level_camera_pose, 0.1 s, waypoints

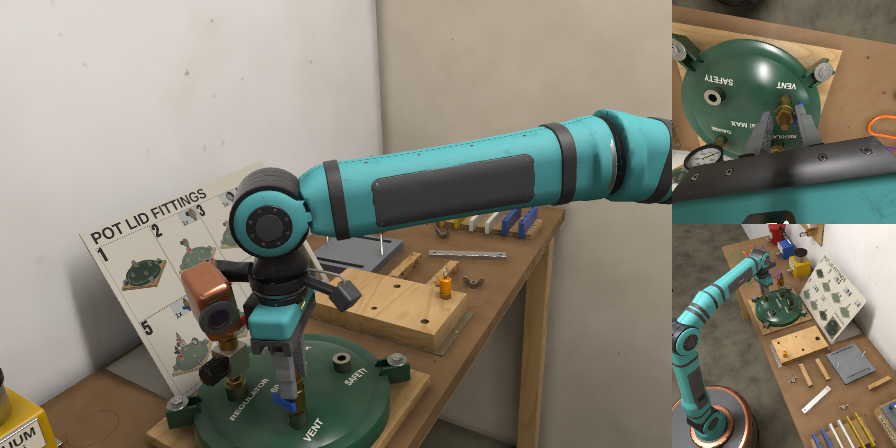R -89 424 548, 0 100 0, -21 0 -98, 33. Camera 1429, -3 37 93, 100 8 0
R478606387500600500479500402033

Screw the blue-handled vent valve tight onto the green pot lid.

R478606387500600500534500406033
